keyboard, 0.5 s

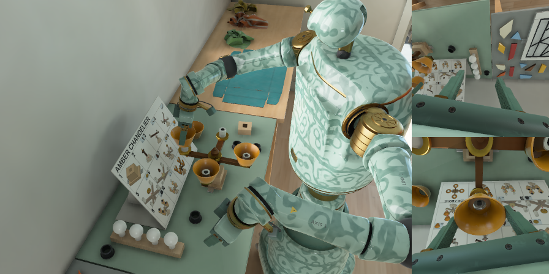R -105 829 982, -20 98 1, -4 0 -100, 91. L 9 723 490, -39 88 28, -57 1 -82, 62. Base. Camera 1047, -2 66 76, 100 3 0

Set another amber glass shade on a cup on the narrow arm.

R> f12 x10
